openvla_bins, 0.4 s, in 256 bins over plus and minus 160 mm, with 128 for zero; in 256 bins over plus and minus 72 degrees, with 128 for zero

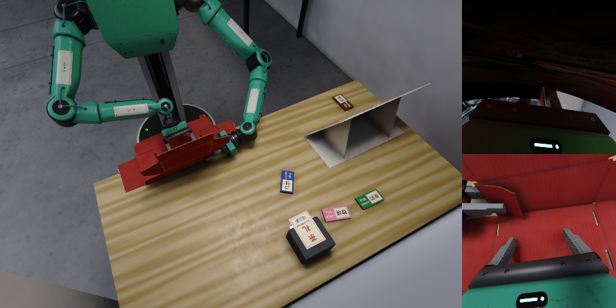R -207 -16 1196, 37 89 26, -86 43 -26, 100. L -104 4 1149, -87 50 -4, 44 74 -51, 25. Base. Camera 1777, -3 -55 -83

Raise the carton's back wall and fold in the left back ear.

128 128 128 128 128 128 232 126 126 130 128 128 127 110 128 128 128
